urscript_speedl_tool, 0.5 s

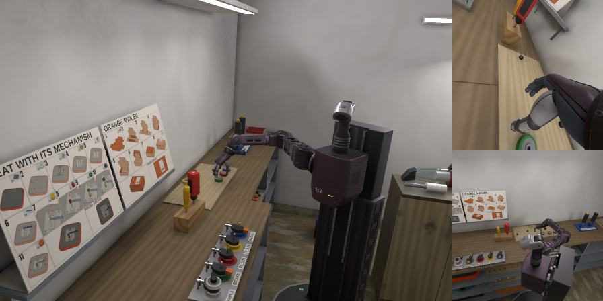R 7 730 1773, 0 100 -1, -81 -1 -59, 60, tips 13 3 105, 20 76 105, 5 76 105, -8 34 55, -18 33 50. Base. Camera 817, 1 32 95, 100 -4 0

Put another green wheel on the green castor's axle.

speedl(in_tool([-0.133, -0.067, 0.029, 0.00, 0.00, 0.03]), a=5)
rq_move(63)
set_thumb([0.000, 0.000, 0.000])
set_index([0.000, 0.000, 0.000])
set_middle([0.000, 0.000, 0.000])
set_ring([0.000, 0.000, 0.000])
set_little([0.000, 0.000, 0.000])
set_base([0.000, 0.000, 0.000])
